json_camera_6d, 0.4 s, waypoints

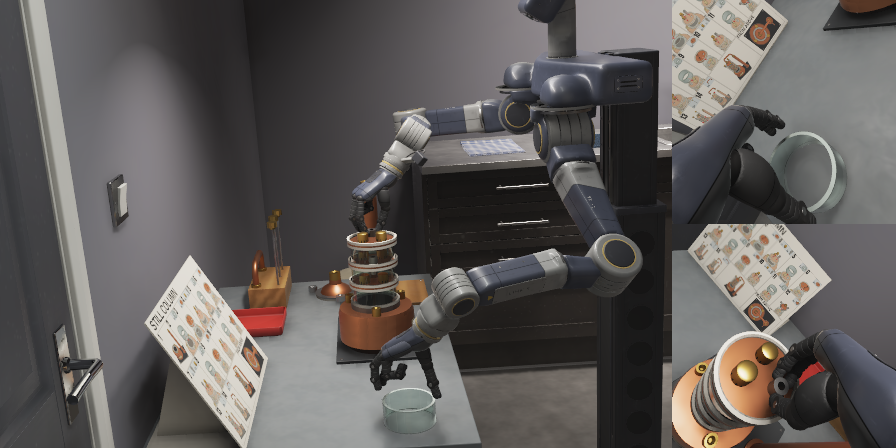R 83 13 1916, 4 98 22, -95 10 -29, 13, tips 15 33 123, 24 62 125, 6 60 124, -10 42 56, -22 42 51. L 136 308 1564, 8 97 25, 85 7 -53, 96, tips 15 12 123, 24 -106 124, 6 -106 126, -10 -41 66, -22 -39 60. Base. Camera 753, -8 -97 -24
{"right": {"position": [0.083, 0.013, 1.916], "rotation": [0.309, 0.197, -0.931, -0.950, 0.102, -0.294], "gripper": 0.013, "thumb": [0.015, 0.033, 0.123], "index": [0.024, 0.062, 0.125], "middle": [0.006, 0.060, 0.124], "ring": [-0.010, 0.042, 0.056], "little": [-0.022, 0.042, 0.051]}, "left": {"position": [0.136, 0.308, 1.564], "rotation": [0.526, -0.251, 0.813, 0.847, 0.067, -0.527], "gripper": 0.096, "thumb": [0.015, 0.012, 0.123], "index": [0.024, -0.106, 0.124], "middle": [0.006, -0.106, 0.126], "ring": [-0.010, -0.041, 0.066], "little": [-0.022, -0.039, 0.060]}, "base": [0.000, 0.000, 0.000]}

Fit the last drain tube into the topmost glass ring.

{"right": {"position": [0.083, 0.012, 1.916], "rotation": [0.309, 0.197, -0.930, -0.950, 0.101, -0.294], "gripper": 0.017, "thumb": [0.015, 0.030, 0.124], "index": [0.023, 0.064, 0.125], "middle": [0.006, 0.063, 0.124], "ring": [-0.010, 0.042, 0.057], "little": [-0.021, 0.041, 0.051]}, "left": {"position": [0.137, 0.324, 1.567], "rotation": [0.526, -0.251, 0.812, 0.847, 0.067, -0.528], "gripper": 0.096, "thumb": [0.015, 0.012, 0.123], "index": [0.024, -0.106, 0.125], "middle": [0.006, -0.106, 0.126], "ring": [-0.010, -0.041, 0.066], "little": [-0.021, -0.039, 0.060]}, "base": [0.000, 0.000, 0.000]}
